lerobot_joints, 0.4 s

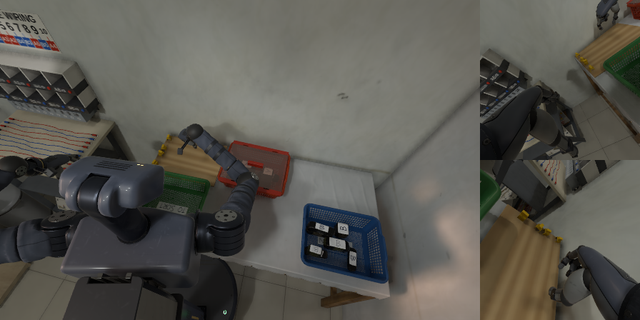R joints 54 17 -50 91 39 -76 -8, 615 -20 884, 24 -17 -96, 58 82 0, 26, tips 15 19 124, 16 76 125, 6 43 74, -10 40 66, -22 39 59. L joints 52 119 -54 132 99 -43 9, 360 411 992, 0 0 -100, -98 20 0, 96, tips 15 12 123, 21 -106 124, 4 -106 125, -13 -107 122, -28 -104 102. Torso joints 640. Base. Camera -150 -250 1780, 60 -2 -80, -1 -100 2
{"right_j1.pos": 54.2, "right_j2.pos": 16.6, "right_j3.pos": -50.3, "right_j4.pos": 90.9, "right_j5.pos": 39.3, "right_j6.pos": -75.7, "right_j7.pos": -7.6, "right_grip.pos": 27, "right_thumb_x.pos": 15.3, "right_thumb_y.pos": 18.7, "right_thumb_z.pos": 124.4, "right_index_x.pos": 15.5, "right_index_y.pos": 75.7, "right_index_z.pos": 125.3, "right_middle_x.pos": 6.2, "right_middle_y.pos": 43.5, "right_middle_z.pos": 74.4, "right_ring_x.pos": -10.0, "right_ring_y.pos": 40.1, "right_ring_z.pos": 66.1, "right_little_x.pos": -21.6, "right_little_y.pos": 38.7, "right_little_z.pos": 59.3, "left_j1.pos": 52.1, "left_j2.pos": 118.7, "left_j3.pos": -54.2, "left_j4.pos": 132.2, "left_j5.pos": 98.7, "left_j6.pos": -42.9, "left_j7.pos": 8.8, "left_grip.pos": 100, "left_thumb_x.pos": 15.1, "left_thumb_y.pos": 12.0, "left_thumb_z.pos": 123.1, "left_index_x.pos": 21.1, "left_index_y.pos": -105.7, "left_index_z.pos": 124.2, "left_middle_x.pos": 4.0, "left_middle_y.pos": -106.2, "left_middle_z.pos": 125.3, "left_ring_x.pos": -12.5, "left_ring_y.pos": -106.9, "left_ring_z.pos": 121.5, "left_little_x.pos": -28.1, "left_little_y.pos": -104.4, "left_little_z.pos": 102.2, "t1.pos": 639.6, "forward.pos": 0.0, "left.pos": 0.0, "turn_left.pos": 0.0}

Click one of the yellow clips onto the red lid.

{"right_j1.pos": 57.9, "right_j2.pos": 7.7, "right_j3.pos": -55.4, "right_j4.pos": 77.8, "right_j5.pos": 42.7, "right_j6.pos": -65.5, "right_j7.pos": -24.7, "right_grip.pos": 28, "right_thumb_x.pos": 15.3, "right_thumb_y.pos": 18.3, "right_thumb_z.pos": 124.5, "right_index_x.pos": 15.5, "right_index_y.pos": 76.1, "right_index_z.pos": 125.4, "right_middle_x.pos": 6.2, "right_middle_y.pos": 43.2, "right_middle_z.pos": 74.7, "right_ring_x.pos": -10.0, "right_ring_y.pos": 40.2, "right_ring_z.pos": 66.7, "right_little_x.pos": -21.4, "right_little_y.pos": 38.6, "right_little_z.pos": 59.0, "left_j1.pos": 52.2, "left_j2.pos": 118.8, "left_j3.pos": -54.3, "left_j4.pos": 132.1, "left_j5.pos": 98.8, "left_j6.pos": -42.8, "left_j7.pos": 8.6, "left_grip.pos": 100, "left_thumb_x.pos": 15.0, "left_thumb_y.pos": 12.0, "left_thumb_z.pos": 123.1, "left_index_x.pos": 21.1, "left_index_y.pos": -105.6, "left_index_z.pos": 124.2, "left_middle_x.pos": 4.0, "left_middle_y.pos": -106.2, "left_middle_z.pos": 125.3, "left_ring_x.pos": -12.6, "left_ring_y.pos": -106.9, "left_ring_z.pos": 121.5, "left_little_x.pos": -28.2, "left_little_y.pos": -104.4, "left_little_z.pos": 102.2, "t1.pos": 639.6, "forward.pos": 0.2, "left.pos": -0.1, "turn_left.pos": 0.0}
